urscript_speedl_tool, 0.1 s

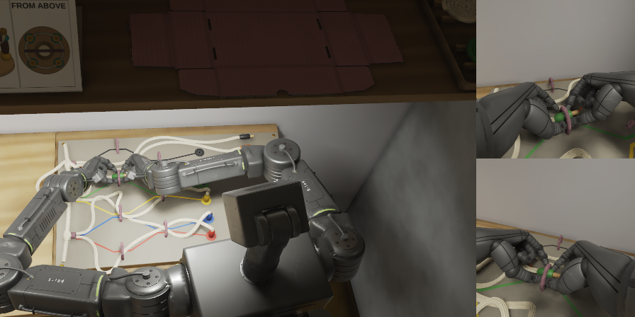R -127 1362 842, -57 82 -6, -10 0 99, 5, tips 12 27 104, 13 51 105, 5 37 57, -8 35 50, -18 34 46. L -151 1363 841, 67 73 14, 21 0 -98, 11, tips 12 -24 103, 13 -58 105, 6 -37 56, -8 -35 50, -18 -34 45. Base. Camera 1385, 12 82 56, 99 -14 0

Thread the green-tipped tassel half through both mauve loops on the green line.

speedl(in_tool([-0.066, 0.003, -0.048, 0.03, 0.26, 0.02]), a=5) # right
rq_move(255) # right
set_thumb([0.000, 0.000, 0.000]) # right
set_index([0.000, 0.000, 0.000]) # right
set_middle([0.000, 0.000, 0.000]) # right
set_ring([0.000, 0.000, 0.000]) # right
set_little([0.000, 0.000, 0.000]) # right
speedl(in_tool([0.015, 0.002, -0.079, -0.02, -0.08, -0.01]), a=5) # left
rq_move(203) # left
set_thumb([0.012, 0.008, 0.001]) # left
set_index([0.000, 0.000, 0.000]) # left
set_middle([0.000, 0.000, 0.000]) # left
set_ring([0.000, 0.000, 0.000]) # left
set_little([0.000, 0.000, 0.000]) # left
set_base([0.000, 0.000, 0.00])
